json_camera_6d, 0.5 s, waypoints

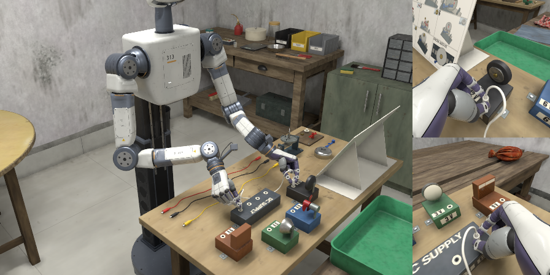R 118 242 1425, 61 78 17, -26 39 -88, 0, tips 15 36 124, 16 56 125, 6 45 63, -10 43 56, -22 41 51. L 344 168 1559, 21 96 -17, -97 18 -19, 0, tips 15 -36 124, 16 -57 126, 6 -45 62, -10 -43 56, -22 -42 51. Base. Camera 937, -2 -89 -46
{"right": {"position": [0.118, 0.242, 1.425], "rotation": [0.752, -0.492, -0.439, -0.260, 0.390, -0.883], "gripper": 0.000, "thumb": [0.015, 0.036, 0.124], "index": [0.016, 0.056, 0.125], "middle": [0.006, 0.045, 0.063], "ring": [-0.010, 0.043, 0.056], "little": [-0.022, 0.041, 0.051]}, "left": {"position": [0.344, 0.168, 1.559], "rotation": [0.148, -0.201, -0.968, -0.966, 0.178, -0.185], "gripper": 0.000, "thumb": [0.015, -0.036, 0.124], "index": [0.016, -0.057, 0.126], "middle": [0.006, -0.045, 0.062], "ring": [-0.010, -0.043, 0.056], "little": [-0.022, -0.042, 0.051]}, "base": [0.000, 0.000, 0.000]}

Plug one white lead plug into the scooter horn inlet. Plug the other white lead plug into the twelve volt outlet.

{"right": {"position": [0.119, 0.253, 1.428], "rotation": [0.760, -0.488, -0.428, -0.264, 0.369, -0.891], "gripper": 0.000, "thumb": [0.016, 0.062, 0.113], "index": [0.021, 0.032, 0.113], "middle": [0.006, 0.045, 0.063], "ring": [-0.010, 0.044, 0.055], "little": [-0.021, 0.041, 0.051]}, "left": {"position": [0.346, 0.179, 1.563], "rotation": [0.144, -0.186, -0.972, -0.963, 0.201, -0.181], "gripper": 0.000, "thumb": [0.017, -0.062, 0.113], "index": [0.021, -0.032, 0.114], "middle": [0.006, -0.045, 0.063], "ring": [-0.011, -0.043, 0.056], "little": [-0.021, -0.042, 0.051]}, "base": [0.000, 0.000, 0.000]}
